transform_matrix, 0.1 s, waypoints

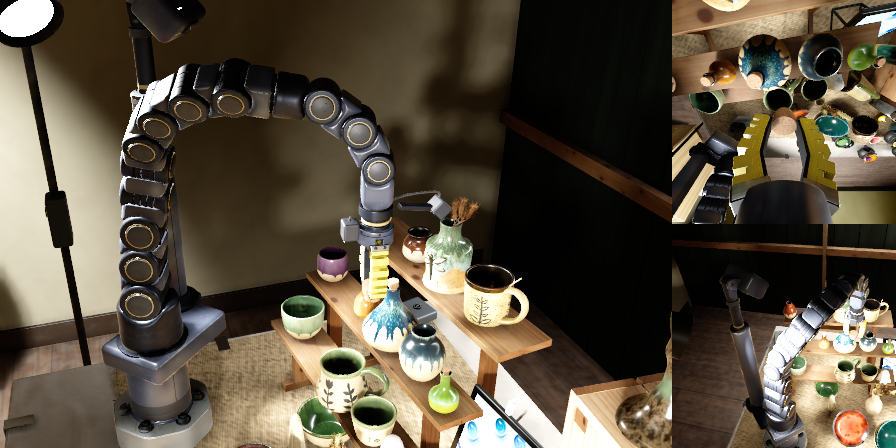R 352 80 349, -1 0 -100, 63 -78 0, 27. Camera 703 -702 864, -42 79 -45, 89 47 0
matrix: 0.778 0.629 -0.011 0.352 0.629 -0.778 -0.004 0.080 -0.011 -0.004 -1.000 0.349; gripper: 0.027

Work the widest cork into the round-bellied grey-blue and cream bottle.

matrix: 0.786 0.618 0.000 0.426 0.618 -0.786 -0.003 0.079 -0.002 0.003 -1.000 0.349; gripper: 0.024
